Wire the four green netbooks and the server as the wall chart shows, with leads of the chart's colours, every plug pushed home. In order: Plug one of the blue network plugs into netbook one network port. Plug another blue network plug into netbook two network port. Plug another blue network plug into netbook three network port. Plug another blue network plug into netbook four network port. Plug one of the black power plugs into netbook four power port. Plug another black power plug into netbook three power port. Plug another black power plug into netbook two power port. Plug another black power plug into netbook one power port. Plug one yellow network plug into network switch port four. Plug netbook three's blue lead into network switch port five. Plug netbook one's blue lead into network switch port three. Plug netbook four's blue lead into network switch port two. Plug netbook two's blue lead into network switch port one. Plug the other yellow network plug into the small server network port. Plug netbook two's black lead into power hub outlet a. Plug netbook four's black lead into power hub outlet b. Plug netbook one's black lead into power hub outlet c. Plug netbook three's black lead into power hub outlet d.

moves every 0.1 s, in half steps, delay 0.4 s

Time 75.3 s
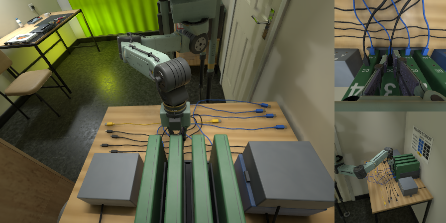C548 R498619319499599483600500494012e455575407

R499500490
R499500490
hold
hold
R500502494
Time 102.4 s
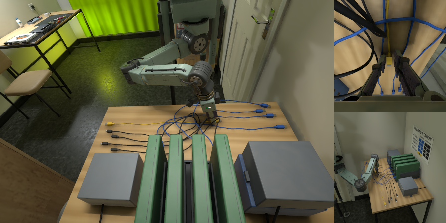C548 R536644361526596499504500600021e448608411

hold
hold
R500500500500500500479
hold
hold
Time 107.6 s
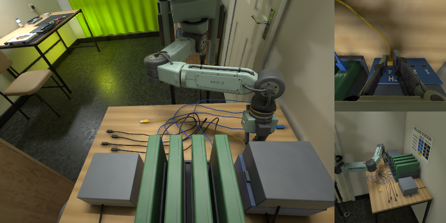C548 R561636318498597474600500494014e484585378

R498502482497500499500
hold
hold
hold
R499502496
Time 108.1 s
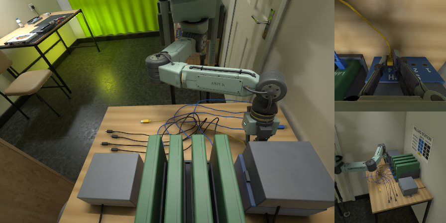C548 R561636316498597476600500494014e485585378

R501502502
hold
R501500502
hold
hold
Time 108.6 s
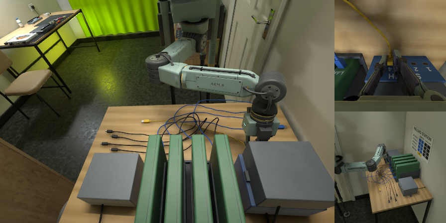C548 R561636315499597475600500494014e485585378

R499500503500500500510
R499500503500500500507
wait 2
R501492502
R502476506
R510458522500490500500
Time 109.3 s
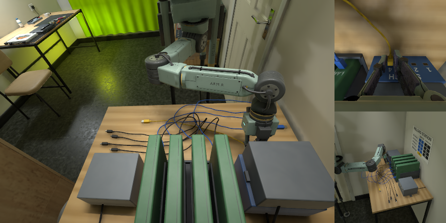C548 R561636316499596474600500494020e484586378

R522446547500474500500e494472508
R533448565500460500500e487472513
R538464568500452500500
R543482564502446499500
R544494555503446501500
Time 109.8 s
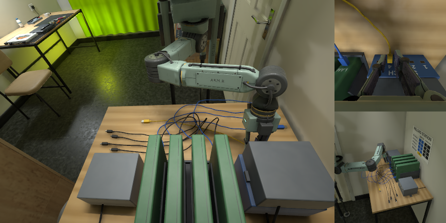C548 R562631318499596474600500496021e484584378

R543500551503446501500
R543500553502446499500e506512494
R543502551502446499500e506512494
R542500549500446500500e510512492
R543500551500446500500e514512491
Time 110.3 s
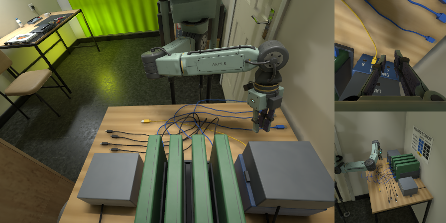C548 R572623334510597476592500538021e482581380

R540500550500448500500
R541500554502446499500
R541500552502446499500
R540500550502448499500
R536502545500452500500e525510487
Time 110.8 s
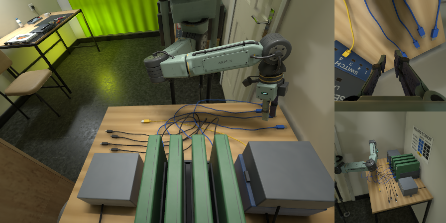C548 R583623347520597483563500577021e485584378

R532500538500462500500e524502490
R522500526500472500500
R513500514502482499500
R508500510502490499500
R504500507500494500500
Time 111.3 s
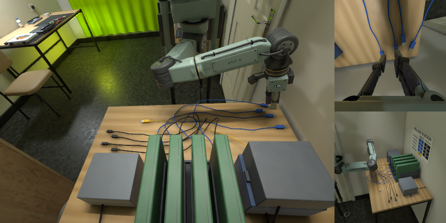C548 R593623360525597495521500598021e491589374

hold
hold
hold
R499516498
R498534494500502500500
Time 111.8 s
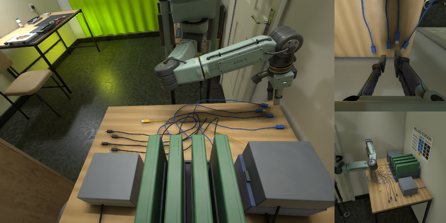C548 R597623365525597499505500600021e495589373

R497554492
R497566492499502498500e486534503
R498566494e486534503
R499560496e491528503
R499546498
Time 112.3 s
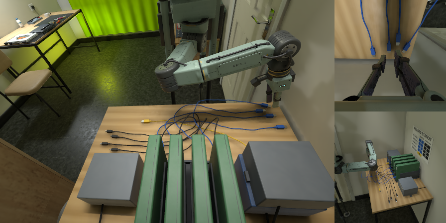C548 R597628364525597499505500600021e494591373

R500528500
R500514500
R500510500
R500506500
hold
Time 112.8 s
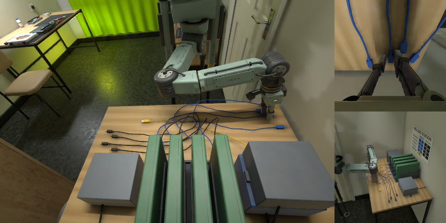C548 R596643363526596499506500600021e492599373

hold
R500500500500500500479
hold
hold
hold
hold
